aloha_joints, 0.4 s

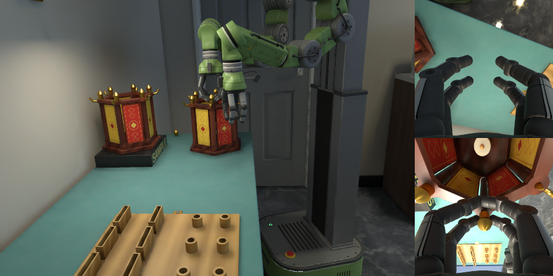R joints -35 9 40 70 124 148 -6, 469 102 218, 4 13 -99, -96 29 -1, 0, tips 19 -7 138, 18 3 137, -18 14 145, -18 -13 145. L joints 19 -26 77 60 123 144 15, 438 322 193, 0 0 -100, -2 100 0, 32, tips 18 24 146, 18 -24 146, -18 -25 147, -18 24 147. Torso joints 821. Base. Camera 681 1294 455, -14 -94 -31, -98 17 -6
[0.337, -0.455, 1.346, 1.044, 2.153, 2.511, 0.267, 0.26, 0.018, 0.024, 0.146, 0.018, -0.024, 0.146, -0.018, -0.025, 0.147, -0.018, 0.024, 0.147, -0.616, 0.157, 0.698, 1.227, 2.171, 2.589, -0.111, 0.00, 0.019, -0.007, 0.138, 0.018, 0.003, 0.137, -0.018, 0.014, 0.145, -0.018, -0.013, 0.145, 0.821, 0.000, 0.000, 0.000]

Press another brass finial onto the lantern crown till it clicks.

[0.337, -0.456, 1.346, 1.044, 2.153, 2.510, 0.267, 0.26, 0.018, 0.024, 0.146, 0.018, -0.024, 0.147, -0.018, -0.025, 0.147, -0.018, 0.024, 0.147, -0.616, 0.157, 0.698, 1.228, 2.171, 2.589, -0.111, 0.00, 0.019, 0.008, 0.129, 0.018, -0.019, 0.123, -0.018, -0.028, 0.117, -0.018, 0.029, 0.116, 0.821, 0.000, 0.000, 0.000]
